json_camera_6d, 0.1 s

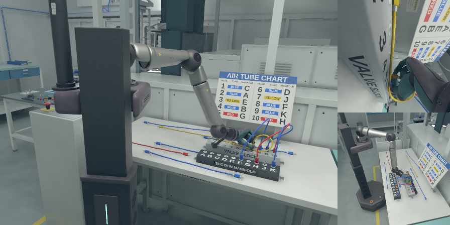R 437 174 1200, 79 60 -9, 41 -41 81, 0, tips 13 37 105, 18 57 108, 6 45 62, -10 43 56, -22 42 51. Base. Camera 554, 2 -96 -29
{"arm": {"position": [0.437, 0.174, 1.200], "rotation": [-0.452, 0.683, 0.574, 0.409, -0.413, 0.814], "gripper": 0.000, "thumb": [0.013, 0.037, 0.105], "index": [0.018, 0.057, 0.108], "middle": [0.006, 0.045, 0.062], "ring": [-0.010, 0.043, 0.056], "little": [-0.022, 0.042, 0.051]}, "base": [0.000, 0.000, 0.000]}

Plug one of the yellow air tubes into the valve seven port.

{"arm": {"position": [0.435, 0.178, 1.200], "rotation": [-0.455, 0.684, 0.570, 0.409, -0.409, 0.816], "gripper": 0.000, "thumb": [0.017, 0.034, 0.104], "index": [0.018, 0.061, 0.106], "middle": [0.006, 0.043, 0.070], "ring": [-0.010, 0.040, 0.062], "little": [-0.021, 0.040, 0.056]}, "base": [0.000, 0.000, 0.000]}
